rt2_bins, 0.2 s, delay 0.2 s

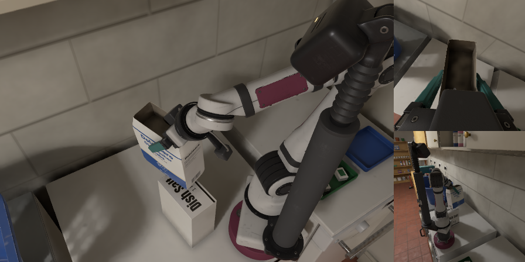R 254 -9 336, 50 -36 -79, -44 -89 13, 71. Camera 75 443 900, 15 -64 -75, -97 -24 0

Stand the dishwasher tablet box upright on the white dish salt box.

0 115 136 123 135 123 117 61
